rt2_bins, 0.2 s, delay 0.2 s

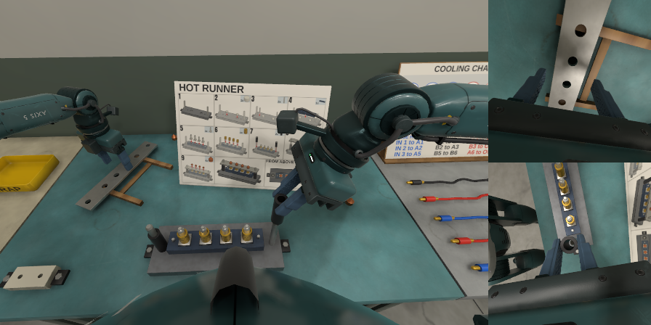R 315 -76 200, -1 47 -88, 100 1 0, 25. L 567 375 55, 0 0 -100, -37 -93 0, 74. Base. Camera 110 -2 507, 70 -2 -71, -3 -100 0

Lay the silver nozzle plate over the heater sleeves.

0 128 128 124 128 128 128 254 128 128 119 128 128 128 84 128 128 128
